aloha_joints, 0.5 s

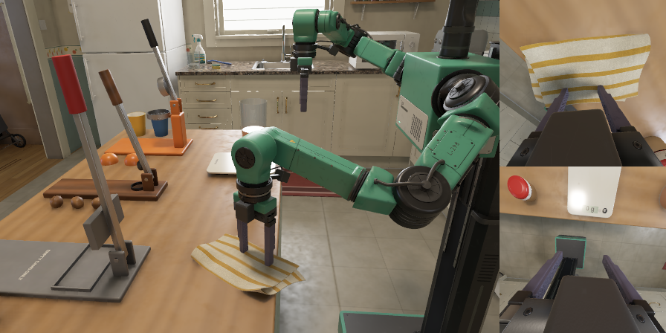R joints 114 50 -85 119 115 -102 73, 399 -132 220, 0 0 -100, 0 -100 0, 80. L joints 43 44 -33 89 57 -107 78, 505 324 15, 0 0 -100, 82 -57 0, 58. Torso joints 778. Camera 445 932 485, 10 -91 -41, -99 -10 -2
[0.755, 0.771, -0.579, 1.555, 0.992, -1.863, 1.369, 0.72, 1.993, 0.866, -1.484, 2.074, 2.015, -1.786, 1.269, 1.00, 0.778]

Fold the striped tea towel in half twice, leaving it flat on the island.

[0.738, 0.799, -0.580, 1.580, 1.004, -1.857, 1.288, 0.73, 1.993, 0.864, -1.484, 2.072, 2.015, -1.787, 1.269, 1.00, 0.778]
